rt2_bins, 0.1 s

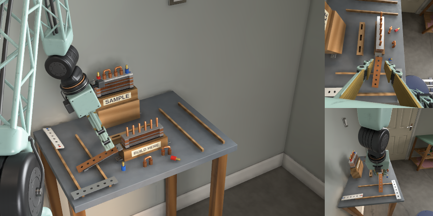R 558 -400 902, -6 -31 -95, -99 11 2, 44. Base. Camera -597 18 1795, 74 -41 -53, -49 -87 -1

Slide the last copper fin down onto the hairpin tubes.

0 128 128 124 128 127 128 191 128 128 128
